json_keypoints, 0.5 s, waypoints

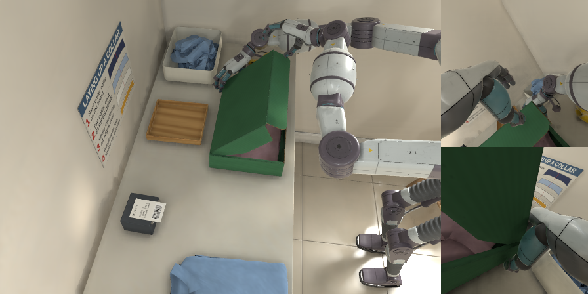R 917 -390 68, 26 23 -94, 69 63 35, 80, tips 21 7 153, 30 107 154, 6 108 154. L 723 -351 354, 48 -19 -86, -80 31 -52, 84, tips 22 -6 153, 29 -110 154, 6 -110 154. Base. Camera 787 871 1290, 8 -60 -80, -99 -13 0
{"right": {"points": [886.3, -418.2, 180.3, 882.4, -421.8, 50.5, 951.5, -358.8, 84.9], "thumb": [21.2, 7.5, 152.9], "index": [30.0, 106.7, 154.1], "middle": [5.5, 108.3, 154.4]}, "left": {"points": [664.8, -327.6, 456.8, 681.0, -334.6, 327.2, 764.0, -367.0, 381.2], "thumb": [21.5, -5.7, 152.7], "index": [29.3, -110.4, 154.4], "middle": [5.9, -110.4, 154.3]}, "base": [0.0, 0.0, 0.000]}

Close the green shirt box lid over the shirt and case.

{"right": {"points": [886.2, -418.0, 180.4, 882.2, -422.0, 50.5, 951.5, -358.5, 85.0], "thumb": [21.3, 7.5, 153.0], "index": [30.1, 107.0, 154.0], "middle": [5.6, 108.7, 154.4]}, "left": {"points": [654.1, -326.3, 462.6, 670.9, -334.9, 333.0, 754.2, -365.9, 388.2], "thumb": [21.2, -5.8, 152.7], "index": [29.3, -110.3, 154.4], "middle": [6.0, -110.4, 154.3]}, "base": [-0.1, 0.0, 0.000]}
